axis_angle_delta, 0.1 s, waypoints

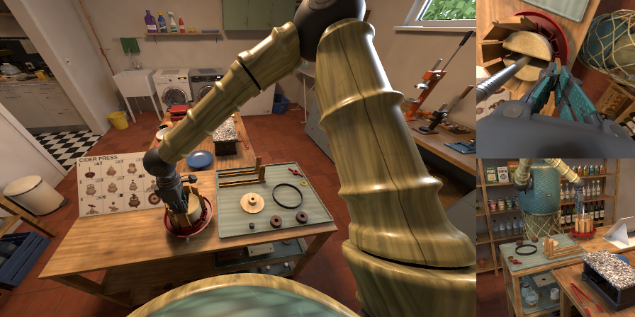R 500 157 215, 0 0 -100, -100 -2 0, 8. Base. Head -8 40. Camera 134 -12 742, 76 -11 -64, -14 -99 0

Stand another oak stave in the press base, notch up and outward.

position: 0.1 0.0 -0.8; gripper: 0.0
base: 0.0 0.0 -0.1
head: 0.2 0.0
